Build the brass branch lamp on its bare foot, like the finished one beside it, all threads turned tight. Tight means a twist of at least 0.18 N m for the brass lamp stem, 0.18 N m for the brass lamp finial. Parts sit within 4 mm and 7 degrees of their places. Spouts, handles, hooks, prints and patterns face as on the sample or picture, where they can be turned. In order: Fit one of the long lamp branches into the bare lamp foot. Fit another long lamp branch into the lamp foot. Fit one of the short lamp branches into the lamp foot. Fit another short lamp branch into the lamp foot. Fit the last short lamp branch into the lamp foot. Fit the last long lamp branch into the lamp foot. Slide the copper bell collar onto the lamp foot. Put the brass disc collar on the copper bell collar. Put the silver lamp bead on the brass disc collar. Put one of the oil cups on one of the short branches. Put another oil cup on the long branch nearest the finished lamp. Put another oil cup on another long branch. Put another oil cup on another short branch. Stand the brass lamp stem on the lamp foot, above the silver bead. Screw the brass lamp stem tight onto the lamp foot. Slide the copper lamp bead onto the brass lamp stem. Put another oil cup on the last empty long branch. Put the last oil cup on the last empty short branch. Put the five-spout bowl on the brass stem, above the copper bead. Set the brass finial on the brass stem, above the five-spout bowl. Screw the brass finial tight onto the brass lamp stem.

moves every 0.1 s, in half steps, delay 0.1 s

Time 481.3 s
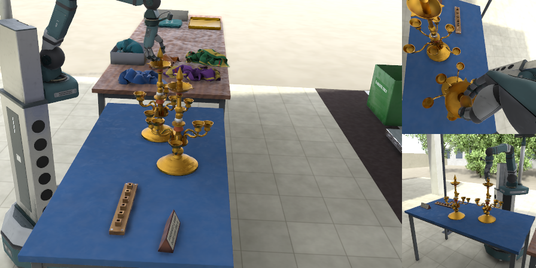C525 R462635741544580541441560446031t514526624i522570625m504574625e366571754

hold
R500500500500496500500t500497500i500501500
R502500500500478500500t501496500i500502500
R503500497500454500500
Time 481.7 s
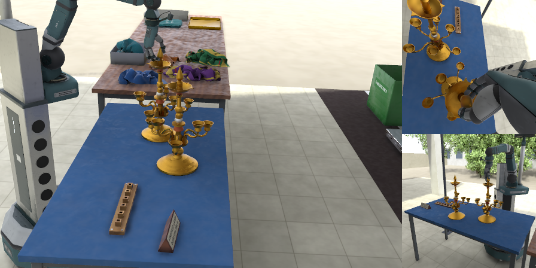C525 R462636741543580541442560445031t514525624i522570625m504573625e366571754

R505500497500426500500
R508500498500406500500
R510500500500398498500
R510500500500400498500t500499500
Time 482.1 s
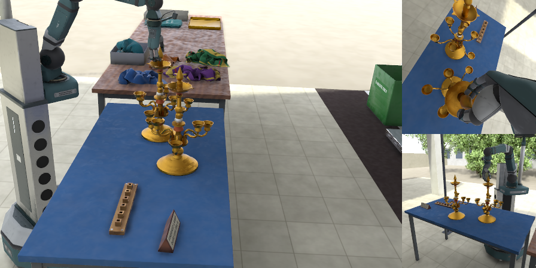C525 R462635741517580558477560424036t515522624i522572625m504573625e369572753

R506500501500418500500
R504500501500440500500
R500500502500468500500t500499501i499501501
R500500502500490500500
